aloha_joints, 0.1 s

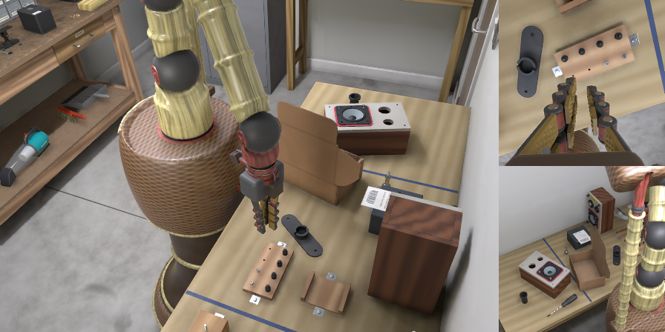R joints 36 2 34 109 1 36 -17, 391 -254 140, -2 2 -100, -34 -94 -1, 14. Torso joints 286. Base. Camera 692 -876 935, -35 66 -66, 91 41 -7
[0.621, 0.040, 0.598, 1.898, 0.016, 0.627, -0.288, 0.11, 0.286, 0.000, 0.000, 0.000]

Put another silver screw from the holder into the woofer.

[0.675, 0.145, 0.638, 1.829, 0.000, 0.539, -0.328, 0.11, 0.286, 0.000, 0.000, 0.000]
